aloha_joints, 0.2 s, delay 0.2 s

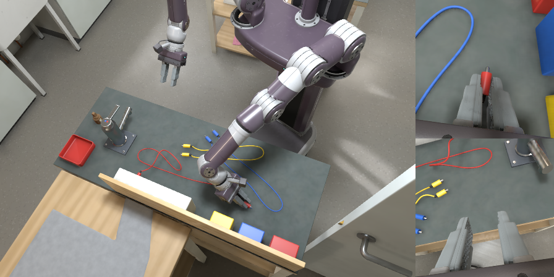R joints 28 31 3 140 131 36 8, 434 -277 186, 62 17 -76, 25 -97 -1, 34. L joints -12 88 16 19 142 -76 126, 582 215 18, -9 63 -77, 99 15 1, 13. Torso joints 802. Base. Camera 828 396 1163, -28 -36 -89, -66 75 -9
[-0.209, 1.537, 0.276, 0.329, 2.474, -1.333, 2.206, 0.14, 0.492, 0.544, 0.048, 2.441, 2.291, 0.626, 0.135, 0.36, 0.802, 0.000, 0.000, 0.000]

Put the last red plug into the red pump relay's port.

[-0.209, 1.495, 0.308, 0.346, 2.472, -1.326, 2.211, 0.00, 0.492, 0.544, 0.048, 2.441, 2.291, 0.627, 0.134, 0.36, 0.802, 0.000, 0.000, 0.000]
